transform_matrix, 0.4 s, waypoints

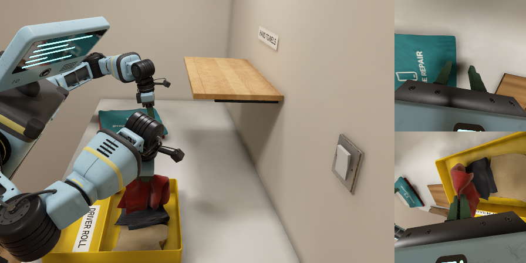R 505 -211 147, 0 49 -87, 0 -87 -49, 3. L 518 311 111, 17 1 -99, 0 -100 -1, 40. Base. Camera 529 -1074 661, 12 91 -40, 99 -11 5
right matrix: 1.000 -0.004 -0.001 0.505 -0.003 -0.873 0.487 -0.211 -0.003 -0.487 -0.873 0.147; gripper: 0.003
left matrix: 0.986 0.000 0.168 0.518 -0.002 -1.000 0.010 0.311 0.168 -0.010 -0.986 0.111; gripper: 0.040
base: 0.000 0.000 0.000

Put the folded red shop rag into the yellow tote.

right matrix: 1.000 -0.002 0.000 0.505 -0.001 -0.855 0.519 -0.260 -0.001 -0.519 -0.855 0.100; gripper: 0.000
